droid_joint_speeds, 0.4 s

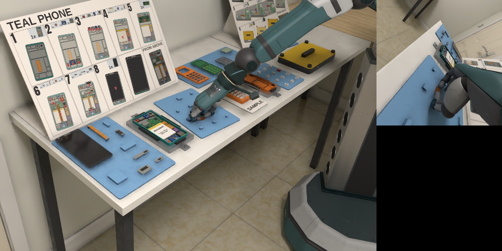R joints 67 68 63 9 -28, 348 -688 802, -21 -22 -95, 71 -71 0, 4, tips 18 33 106, 18 60 107, 6 44 70. Torso joints 628. Base. Camera 1377 -568 1507, -81 -12 -58, -20 98 7

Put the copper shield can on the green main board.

[0.00, -0.03, 0.01, 0.02, 0.00, 1.00, -0.001, -0.002, 0.001, -0.001, 0.004, 0.003, 0.000, 0.000, -0.009, 0.000, 0.000, 0.000, 0.000]
